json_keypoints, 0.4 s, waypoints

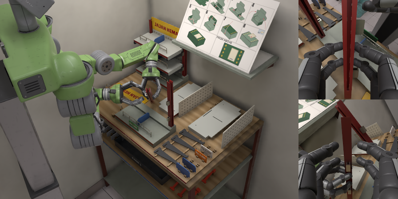R 444 90 1078, 84 -54 0, -41 -64 -64, 34, tips 18 -25 147, 18 25 147, -18 25 147, -18 -25 147. L 515 126 1001, -43 -63 -65, -83 56 0, 14, tips 19 15 145, 18 -15 145, -18 -14 145, -18 15 145. Base. Camera -83 -1019 2062, 35 68 -64, 86 -50 -6
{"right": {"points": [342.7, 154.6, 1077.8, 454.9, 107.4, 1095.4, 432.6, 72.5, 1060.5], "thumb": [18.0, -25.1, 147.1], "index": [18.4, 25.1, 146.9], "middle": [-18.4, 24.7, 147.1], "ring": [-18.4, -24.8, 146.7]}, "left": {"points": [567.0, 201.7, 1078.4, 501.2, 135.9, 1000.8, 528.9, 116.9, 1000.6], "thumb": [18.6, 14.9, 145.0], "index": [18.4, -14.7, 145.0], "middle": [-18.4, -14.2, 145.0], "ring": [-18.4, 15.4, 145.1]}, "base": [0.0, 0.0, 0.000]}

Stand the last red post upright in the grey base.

{"right": {"points": [373.1, 140.1, 1077.7, 484.6, 91.2, 1095.0, 461.7, 56.4, 1060.7], "thumb": [18.0, -25.2, 147.1], "index": [18.4, 25.2, 146.8], "middle": [-18.4, 23.9, 147.0], "ring": [-18.4, -24.0, 146.6]}, "left": {"points": [567.6, 201.8, 1078.4, 507.4, 132.2, 1000.8, 523.9, 120.9, 1000.7], "thumb": [18.5, -8.3, 132.9], "index": [18.4, 17.9, 126.5], "middle": [-18.4, 17.3, 127.6], "ring": [-18.4, -17.1, 126.8]}, "base": [0.0, 0.1, 0.000]}
